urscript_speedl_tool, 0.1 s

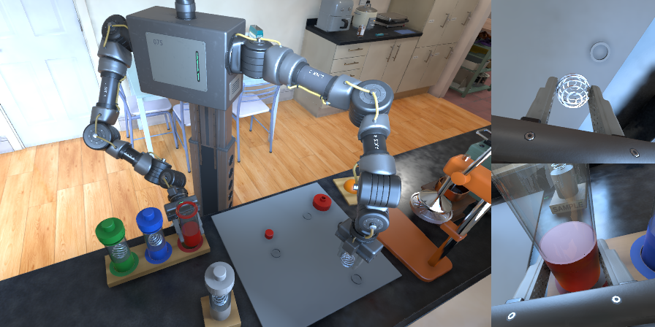R -136 776 548, 42 35 -84, -90 4 -43, 56. L 338 731 447, 0 100 0, 61 0 -79, 40. Base. Camera 835, 3 65 76, 100 -5 0

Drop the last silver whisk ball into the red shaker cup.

speedl(in_tool([-0.003, -0.100, -0.007, 0.23, -0.08, 0.64]), a=5) # right
rq_move(148) # right
speedl(in_tool([-0.136, -0.169, -0.123, 0.00, 0.00, 0.00]), a=5) # left
rq_move(171) # left
set_base([0.000, 0.000, 0.00])
